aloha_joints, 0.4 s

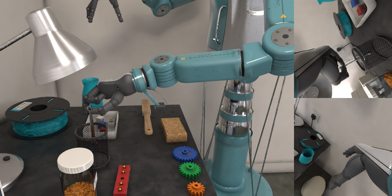R joints 72 -1 -48 84 21 -104 50, 567 6 324, 0 0 -100, 100 0 0, 96, tips 15 -12 123, 21 106 124, 4 106 125. L joints 16 53 -28 93 -22 -30 4, 575 473 147, 60 71 -36, -77 64 -1, 0, tips 18 -36 105, 19 -54 108, 7 -45 64. Torso joints 336. Camera 457 1041 413, -4 -93 -38, -100 5 0
[0.288, 0.923, -0.484, 1.626, -0.386, -0.527, 0.078, 0.00, 0.018, -0.036, 0.105, 0.019, -0.054, 0.108, 0.007, -0.045, 0.064, 1.253, -0.017, -0.839, 1.469, 0.371, -1.818, 0.870, 1.00, 0.015, -0.012, 0.123, 0.021, 0.106, 0.124, 0.004, 0.106, 0.125, 0.336]

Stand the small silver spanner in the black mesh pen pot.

[0.262, 0.824, -0.449, 1.509, -0.511, -0.442, 0.115, 0.00, 0.017, -0.038, 0.104, 0.019, -0.050, 0.105, 0.007, -0.045, 0.064, 1.253, -0.017, -0.839, 1.470, 0.371, -1.818, 0.871, 1.00, 0.015, -0.012, 0.123, 0.021, 0.106, 0.124, 0.004, 0.106, 0.125, 0.337]
